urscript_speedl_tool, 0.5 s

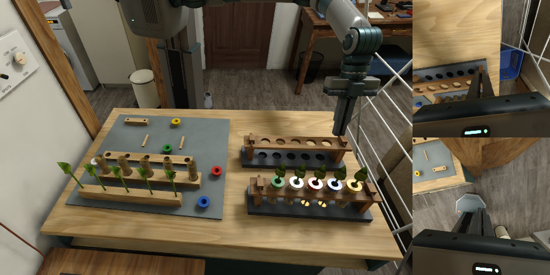R -532 226 945, 0 100 0, -90 0 43, 2. L 390 510 514, -3 94 -34, 100 0 -9, 6. Base. Camera 1485, -4 71 70, 100 5 0

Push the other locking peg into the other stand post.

speedl(in_tool([0.000, 0.000, 0.000, 0.00, 0.00, 0.00]), a=5) # right
rq_move(243) # right
speedl(in_tool([-0.002, 0.000, 0.001, 0.00, 0.00, 0.00]), a=5) # left
rq_move(255) # left
set_base([0.000, 0.000, 0.000])
